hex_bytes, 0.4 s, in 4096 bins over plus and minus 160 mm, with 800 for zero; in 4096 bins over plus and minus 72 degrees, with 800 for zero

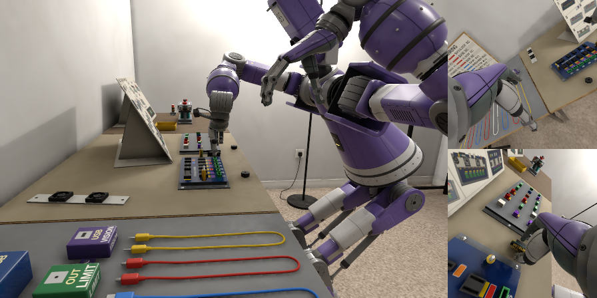R -33 295 1047, 0 100 0, -11 0 99, 19, tips 15 23 124, 15 71 126, 6 43 74, -10 40 66. L 146 58 619, 0 100 0, 99 0 12, 96, tips 15 12 123, 21 -106 124, 4 -106 125, -13 -107 122. Base. Camera 317, 0 26 96, 100 -1 0

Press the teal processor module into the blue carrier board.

8037FC72D81C81F79DB3E80278B80080686D801800800800800800800800800800800800800000800800800800800800800800800800800800800800800
